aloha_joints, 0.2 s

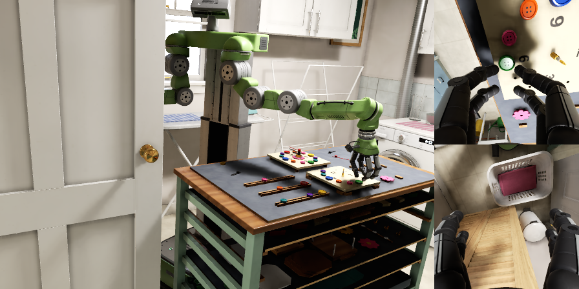R joints 20 -14 91 40 71 -161 -9, 477 -338 80, 0 0 -100, 49 87 0, 126, tips 18 -74 147, 18 74 147, -18 74 147, -18 -74 147. L joints 89 55 26 19 33 -118 10, 60 833 67, -12 7 -99, -49 -87 0, 22, tips 19 19 146, 18 -20 147, -18 -20 147, -18 20 147. Torso joints 702. Base. Camera 1425 1238 522, -74 -62 -27, -65 76 6
[1.557, 0.967, 0.446, 0.326, 0.573, -2.055, 0.174, 0.18, 0.019, 0.019, 0.146, 0.018, -0.020, 0.147, -0.018, -0.020, 0.147, -0.018, 0.020, 0.147, 0.346, -0.238, 1.587, 0.700, 1.244, -2.804, -0.159, 1.00, 0.018, -0.074, 0.147, 0.018, 0.074, 0.147, -0.018, 0.074, 0.147, -0.018, -0.074, 0.147, 0.702, 0.000, 0.000, 0.000]

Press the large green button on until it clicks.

[1.558, 0.974, 0.434, 0.326, 0.568, -2.046, 0.169, 0.11, 0.019, 0.014, 0.146, 0.018, -0.015, 0.147, -0.018, -0.015, 0.147, -0.018, 0.015, 0.147, 0.345, -0.238, 1.587, 0.700, 1.244, -2.804, -0.158, 1.00, 0.018, -0.074, 0.147, 0.018, 0.074, 0.147, -0.018, 0.074, 0.147, -0.018, -0.074, 0.147, 0.702, 0.000, 0.000, 0.000]
